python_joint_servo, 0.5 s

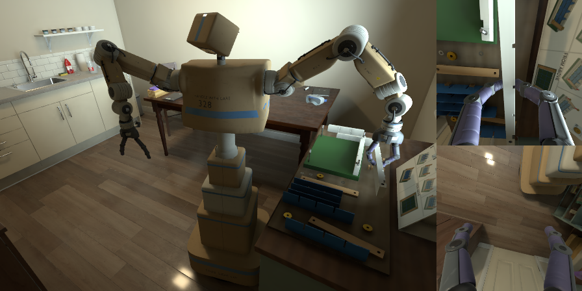R joints -38 136 19 130 -46 9 67, 296 -367 148, 0 0 -100, 0 100 0, 126, tips 0 -74 146, 0 74 147. L joints -31 140 -66 96 19 35 21, 173 671 169, 0 0 -100, 15 99 0, 13, tips 0 14 145, 0 -15 146. Torso joints 519. Base. Camera 1073 328 713, -82 -29 -49, -30 95 -6
right.servo_j([-0.663, 2.375, 0.330, 2.262, -0.808, 0.165, 1.170])
right.gripper.move(0.126)
right.move_thumb(0.000, -0.074, 0.146)
right.move_index(0.000, 0.074, 0.147)
left.servo_j([-0.538, 2.437, -1.160, 1.671, 0.329, 0.603, 0.365])
left.gripper.move(0.013)
left.move_thumb(0.000, 0.014, 0.145)
left.move_index(0.000, -0.015, 0.146)
torso.move(0.519)
base.move(0.000, 0.000, 0.000)

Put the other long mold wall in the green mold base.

right.servo_j([-0.656, 2.369, 0.326, 2.271, -0.810, 0.160, 1.170])
left.servo_j([-0.531, 2.438, -1.170, 1.676, 0.331, 0.603, 0.359])
left.gripper.move(0.000)
left.move_thumb(0.000, -0.013, 0.130)
left.move_index(0.000, 0.024, 0.121)
base.move(-0.011, -0.002, 0.000)
